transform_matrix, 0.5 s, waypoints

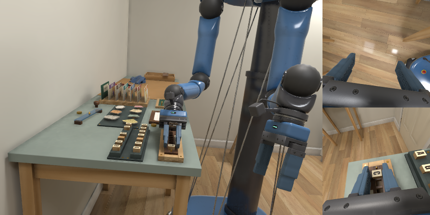R 488 141 46, 43 69 -58, 85 -53 0, 30. L 429 460 86, 31 9 -95, -45 -87 -23, 94. Base. Camera 896 736 348, -50 -83 -25, -86 50 7
right matrix: 0.310 0.848 0.430 0.488 0.492 -0.530 0.691 0.141 0.814 -0.002 -0.581 0.046; gripper: 0.030
left matrix: 0.838 -0.446 0.314 0.429 -0.493 -0.865 0.087 0.460 0.232 -0.228 -0.946 0.086; gripper: 0.094
base: 0.000 0.000 0.000

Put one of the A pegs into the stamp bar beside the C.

right matrix: 0.312 0.849 0.427 0.505 0.495 -0.529 0.690 0.138 0.811 -0.004 -0.585 0.068; gripper: 0.036
left matrix: 0.838 -0.446 0.314 0.430 -0.493 -0.865 0.088 0.460 0.232 -0.228 -0.945 0.085
base: 0.000 0.001 0.000
